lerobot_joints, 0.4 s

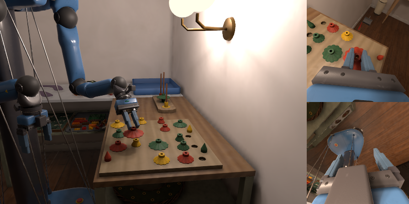R joints 5 -38 143 0 -105 0, 202 -227 891, 0 0 -100, -8 -100 0, 94. L joints -23 2 104 23 -62 150, 528 -54 926, 50 -58 -64, -76 -65 0, 24. Torso joints 713. Base. Camera 794 -830 1276, -22 93 -29, 97 23 1
{"right_j1.pos": 5.1, "right_j2.pos": -37.9, "right_j3.pos": 142.9, "right_j4.pos": -0.2, "right_j5.pos": -105.1, "right_j6.pos": -0.4, "right_grip.pos": 100, "left_j1.pos": -22.6, "left_j2.pos": 2.0, "left_j3.pos": 104.4, "left_j4.pos": 23.3, "left_j5.pos": -61.7, "left_j6.pos": 150.4, "left_grip.pos": 26, "t1.pos": 712.7, "forward.pos": 0.0, "left.pos": 0.0, "turn_left.pos": 0.0}

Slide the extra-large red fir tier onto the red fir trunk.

{"right_j1.pos": 5.0, "right_j2.pos": -37.9, "right_j3.pos": 142.9, "right_j4.pos": -0.2, "right_j5.pos": -105.1, "right_j6.pos": -0.3, "right_grip.pos": 100, "left_j1.pos": -11.2, "left_j2.pos": -6.0, "left_j3.pos": 116.8, "left_j4.pos": 23.1, "left_j5.pos": -66.2, "left_j6.pos": 151.3, "left_grip.pos": 0, "t1.pos": 712.8, "forward.pos": 0.0, "left.pos": -0.2, "turn_left.pos": 0.0}
